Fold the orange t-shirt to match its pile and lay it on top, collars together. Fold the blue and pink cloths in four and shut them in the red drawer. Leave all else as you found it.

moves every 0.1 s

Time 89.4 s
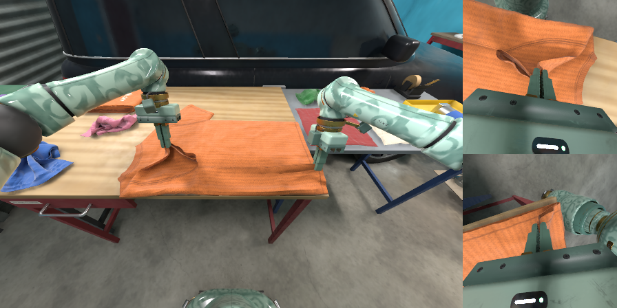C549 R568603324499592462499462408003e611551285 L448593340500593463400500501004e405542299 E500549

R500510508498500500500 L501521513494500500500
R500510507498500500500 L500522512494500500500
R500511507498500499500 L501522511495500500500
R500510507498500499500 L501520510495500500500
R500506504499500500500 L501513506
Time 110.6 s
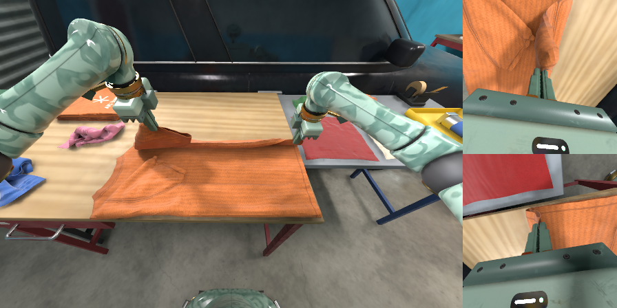C549 R559601353501598518498518402002e604560289 L442578343500598518502482598002e391551290 E500549

R501501494503500500500 L501510479503500500500e488511488
R500501494503500500500 L500511480503500500500e489513488
R500502494504500500500 L499512480503500500500
R500502494504500500500 L500512480503500500500
R500502494504500501500 L500513480504500500500
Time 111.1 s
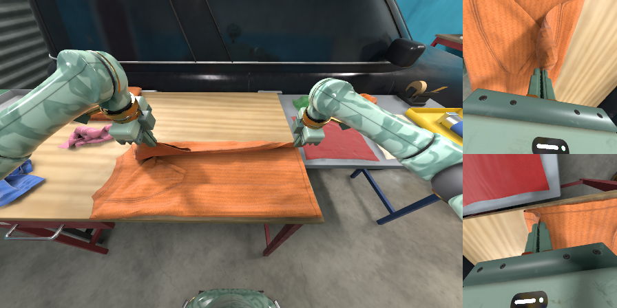C549 R559602350500597524498524403002e607562285 L442584333500597524501476597002e385556283 E500549

R500502494504500500500 L500514481504500500500
R500503494504500500500 L500514482503501500500
R499503495504500500500 L500514482503500500500
R500503495504500500500 L500514483503500500500
R500504494504500500500 L500515484503500500500
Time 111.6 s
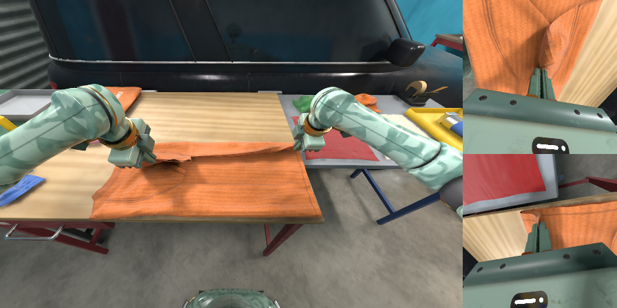C549 R559603348500595531498531405002e610564282 L442592324501595530502470595002e380561276 E500549

R500504494504500500500 L500516485503500500500
R500505494504500500500 L499517485503500500500
R500505495504500500500 L500516486503500500500e496514485
R500506495504500500500 L500517487503500500500e497514485
R500506495505500500500 L500517488504500500500
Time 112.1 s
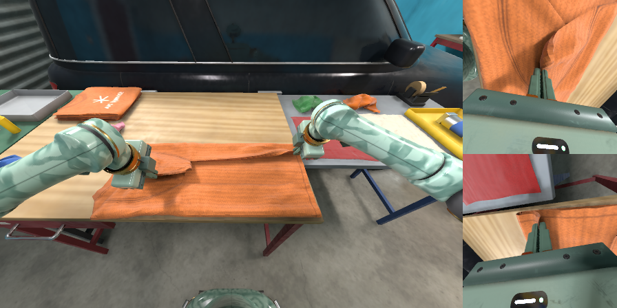C549 R559607345501593538498538407002e613567278 L442601317501594535501465594002e378568269 E500549

R500507495505500500500 L499518489504500500500
R500506495504500500500 L500517490504500500500
R500504497503500500500 L500511494
hold
hold
hold
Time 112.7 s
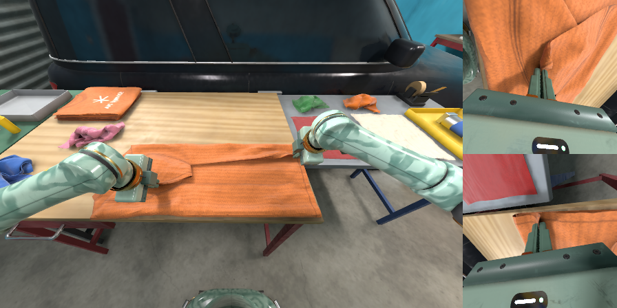C549 R559609344501590543498543410002e614569275 L442607313501592539501461592002e376571263 E500549

hold
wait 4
R500500493503500500500 L500501493498500500500
R500501488505500500500 L500503488496500500500
R500502485504500500500 L500503485496500500500
R500502486 L500503485496500500500
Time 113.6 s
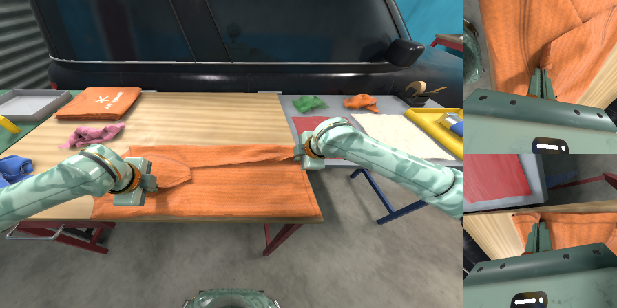C549 R559610340501588547498547412002e617569272 L442608310501594535501465594002e375571263 E500549

R500502487 L500503487495500500500
R500501489 L499502491495500500500
L500501495
R500500498500500500522 L500500498499500500522
R500499498 L500499498
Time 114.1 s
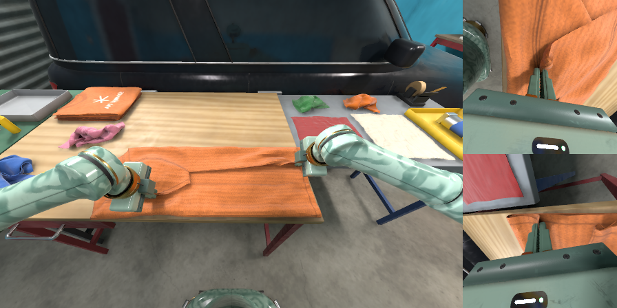C549 R559610336501588547498547412014e618569270 L442609306501596530502470596017e375570263 E500549

R500497496500500500516 L500497497499500501513
R500490492494500500500 L500490494495500500500
R500482489489500500506 L501481493491500500506
R500471491485500500500 L502471495490500500500
R500464493483501500500 L505464499490499500500
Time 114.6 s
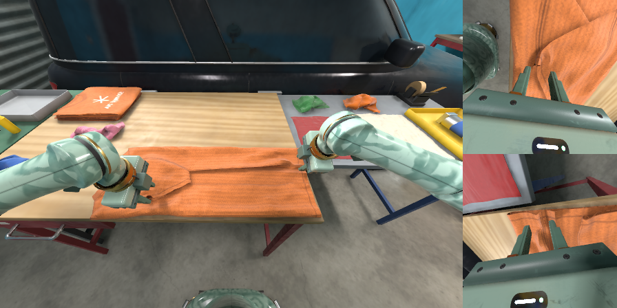C549 R559603332501594535498535406036e618564273 L442602303500598520502480598036e375564268 E500549

R500460498483505501500 L509461506490495499500
R500461502484508502500 L510462512490492499500
R500473503490506502500 L507475510494494499500
R499489501496503501500 L503490503
L501498499
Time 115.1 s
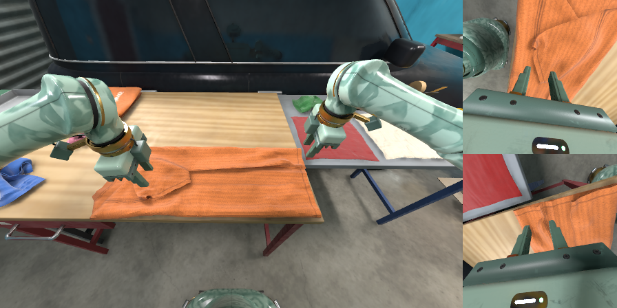C549 R559589332500599514489514402036e615551281 L445587307500600507493493600036e379552278 E500549

R500499499 L500499499500500500500
hold
hold
hold
R499500500
R498500500 B500499500
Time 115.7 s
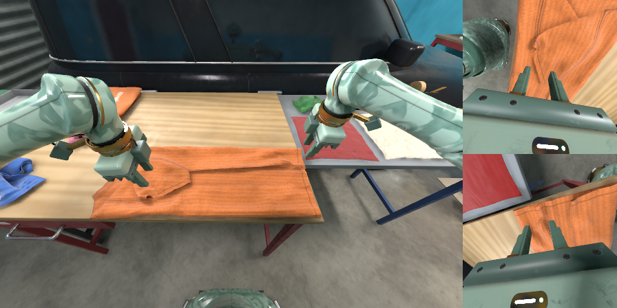C549 R558589332500599514489514402036e615551282 L445587307500600507493493600036e379552278 E500549

R496500499500499500500 B501497499
R493499498 B502495498
R491500498 B502493498
R489500499 B502492497
R488499498 B503490497
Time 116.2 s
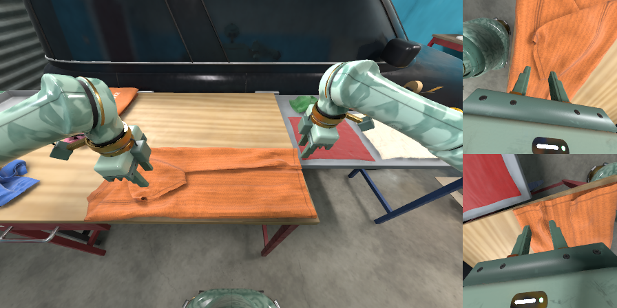C549 R554589332500599514490514402036e612551284 L445587307500600507493493600036e379552278 E500549

R486499498500499500500 B503489496
R484500498 B504488496
R483499497500499500500 B504487496
R481499496 B504486496
R480500496500499500500 B504485495
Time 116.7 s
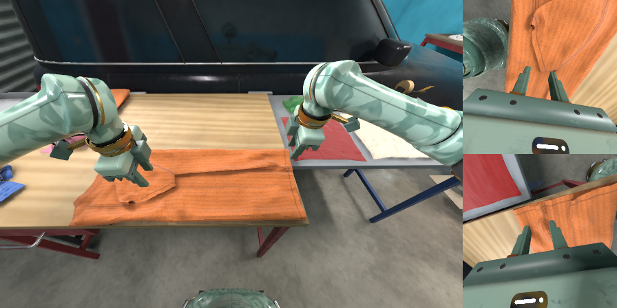C549 R545589330500599514492514401036e607550288 L445587307500600507493493600036e379552278 E500549

R479499496 B505485494
R479499497500499500500 B505484494
R479500497500498500500e485503510 L500500500 B505484495
R478500496 B505484495
R478499495 B505484495
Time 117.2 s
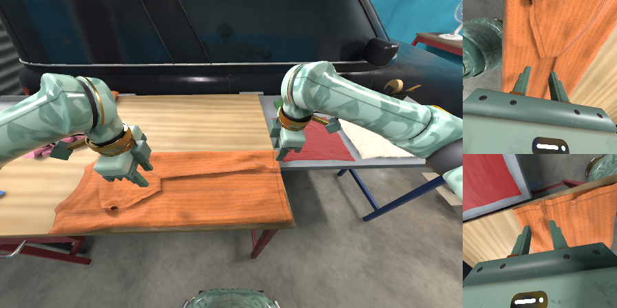C549 R533588329500599514494514401036e599550294 L445587307500600507493493600036e378552278 E500549

R479499496500499501500 B505484494
R480499496 B504484495
R481500496500499500500 B504485495
R481499496 B504486495
R482499496500499500500 B504487495
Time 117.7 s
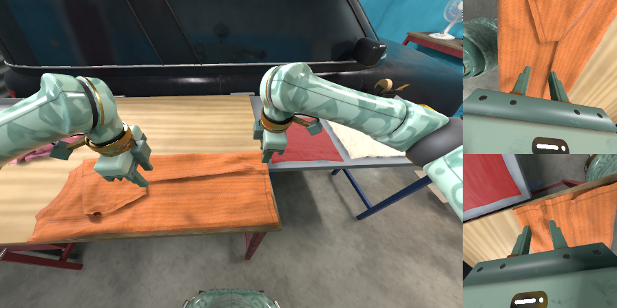C549 R523588327500599514495514401036e591549298 L445587307500600507493493600036e379552278 E500549

R484499497 B504488496
R486500497500499500500 B503489497
R488500497 B503490497
R489499497 B503492497
R491499498501499501500 B502493498
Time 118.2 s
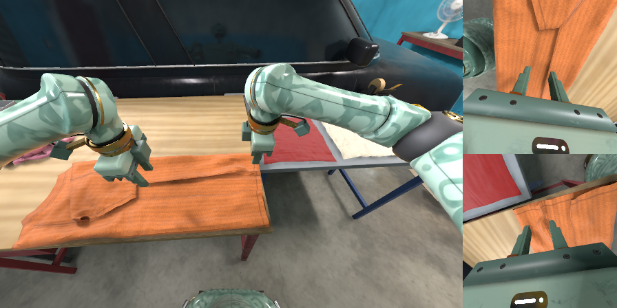C549 R516588326500599514496514401036e586548300 L445587307500600507493493600036e379552278 E500549

R493500498 B501495498
R496499498 B501497499
hold
hold
hold
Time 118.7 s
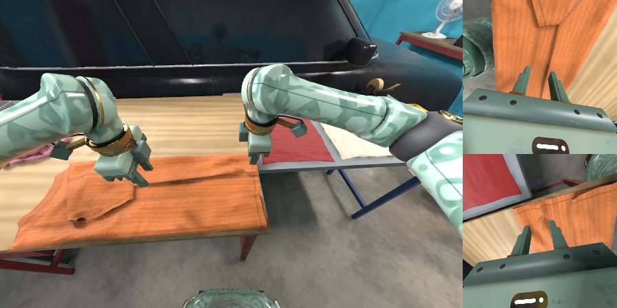C549 R515588326499599514497514401036e585548301 L445587307500600507493493600036e380552278 E500549

hold
R501500493499506500500 L510499505500494500500
R502500487498511501503 L519500512499488500503
R504499485498513501500 L524500515499485499500
R504499485498514501500 L524499515499484499504
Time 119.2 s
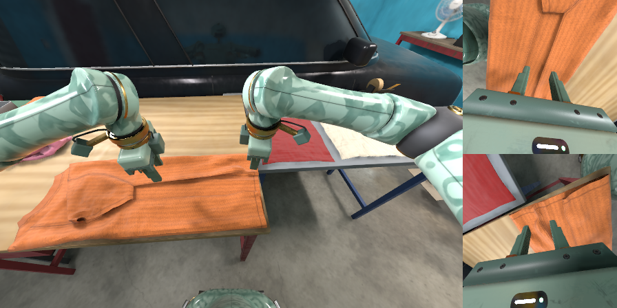C549 R516588321500599512482512402039e586545301 L453587311500600506477494597040e385551285 E500549

R502499484498514501500 L523499514499484499500
R502499484498514501503 L523499514499485499500
R503500484497513501500 L523500514499485499500
R503500484497513501500 L524499515499485499503
R503500484498514501500 L523499515499485499500e523498515
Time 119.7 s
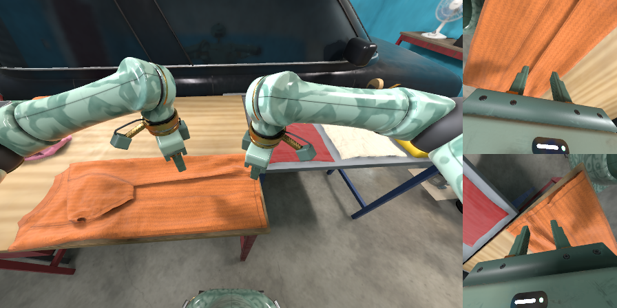C549 R517589313500600508458508409042e589541300 L465587319499600503451497587043e397547294 E500549

R503499484498514501503 L523499514499485499500e523499514
R503499484497513501500 L523500514499485499500
R503500484497513501500 L524500514499485499503
R503500485498514501500 L524500514499485499500
R502501485498514501500e504498498 L525500514499485499500
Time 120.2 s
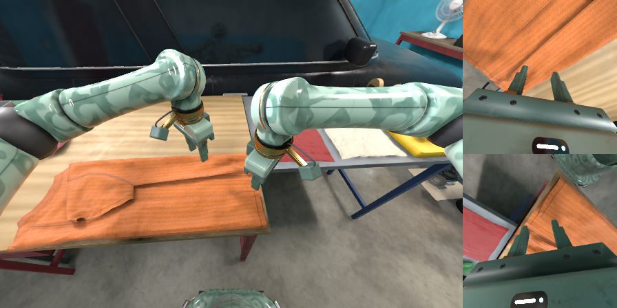C549 R519588305500600505437504423045e591537299 L478587327500600500429500570046e409545301 E500549

R502502485498515501500e504500498 L527502514500484500500
R502503486498516501500 L529503514501483501500
R502504487499517501500 L531504514501483501500
R501505487499517502500 L532505514501483500500
R501506487499518502500 L533505514501483500500e535501506
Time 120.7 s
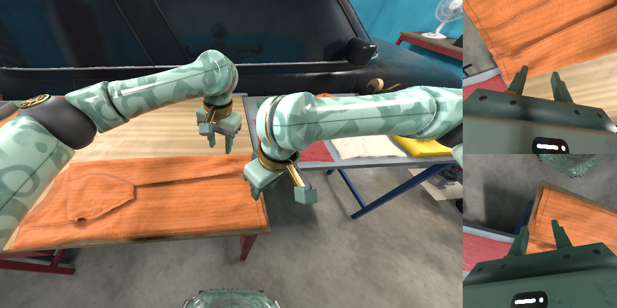C549 R519591298499600502416500445045e593536298 L494590334498600500411498545046e426543306 E500549

R501505487498518501500 L533505513501483500500e536501504
R501505487498517501500 L533505513501482501500e538500502
R501505488499517501500 L532505513501482501500
R502507488499517501500 L530507512501483501500
R501508489498517501500 L527509511501483500500
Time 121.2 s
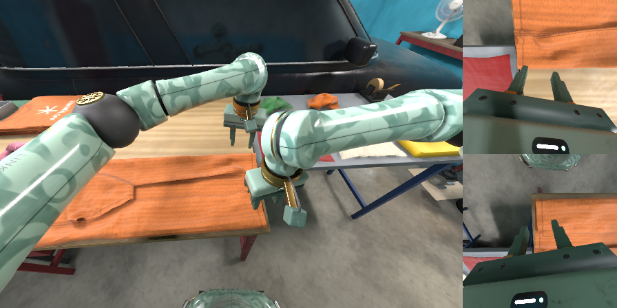C549 R520594291497600500403497474045e594535298 L510593341496600499401496514046e447542306 E500549

R500511491499514501500 L523513509501486500500
R500515494499511501500 L519517506501489501500
R500517496500510502500 L515520504501490501500
R501517497500509502500 L512520502501491501500
R500510498500505501500 L507513500501495500500
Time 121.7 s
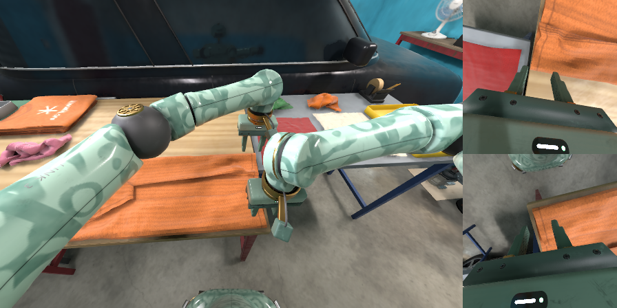C549 R520602289495600500400495494045e595539297 L519602343494600499400494495046e461546303 E500549

R500504499
hold
hold
hold
R500499499
R499504499500500501500 L501505499500500501497
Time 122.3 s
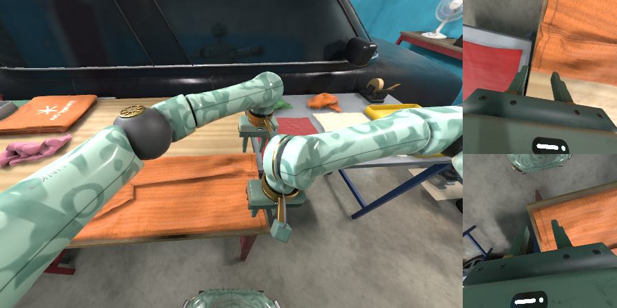C549 R520603289495600500400495494045e595540297 L519603343495600500400495494046e461546303 E500549

R499514499500500503500e505518496 L502514498500500503500
R499519498e506524496 L503519497500500504500
R499518498500500502500e503519497 L502517498
R499513499 L500513499
R500509500 L500510500
